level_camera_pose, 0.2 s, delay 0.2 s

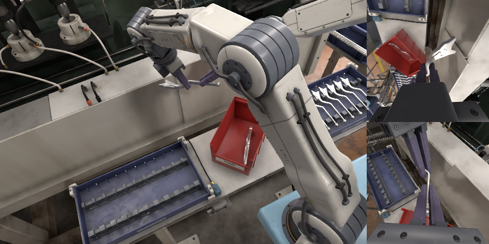R 1 530 542, -69 71 17, 23 0 97, 4. L -54 539 545, 27 94 19, -57 -1 82, 6. Camera 846, -9 80 60, 99 11 0
R500632386431571517523500597004 L487635386527594519443499582006

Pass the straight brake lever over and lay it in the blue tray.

R500632385431571517524500597016 L487635387527594520443499582000
